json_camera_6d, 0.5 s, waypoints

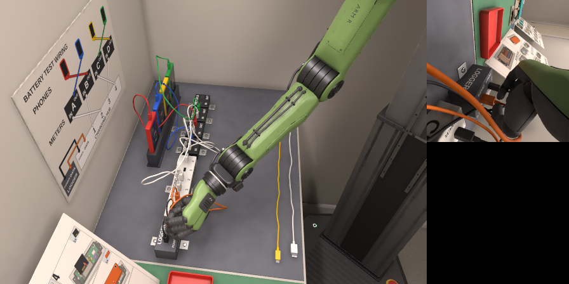R -114 193 850, -87 30 39, -6 72 -69, 2, tips 18 35 107, 19 59 108, 6 43 73, -10 41 66. Base. Camera 824, 0 -69 -73
{"arm": {"position": [-0.114, 0.193, 0.850], "rotation": [0.490, 0.619, 0.614, -0.055, 0.725, -0.687], "gripper": 0.002, "thumb": [0.018, 0.035, 0.107], "index": [0.019, 0.059, 0.108], "middle": [0.006, 0.043, 0.073], "ring": [-0.010, 0.041, 0.066]}, "base": [0.000, 0.000, 0.000]}

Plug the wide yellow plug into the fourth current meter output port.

{"arm": {"position": [-0.098, 0.192, 0.846], "rotation": [0.491, 0.616, 0.616, -0.047, 0.725, -0.688], "gripper": 0.003, "thumb": [0.018, 0.034, 0.106], "index": [0.018, 0.059, 0.108], "middle": [0.006, 0.043, 0.074], "ring": [-0.010, 0.041, 0.066]}, "base": [0.000, 0.000, 0.000]}
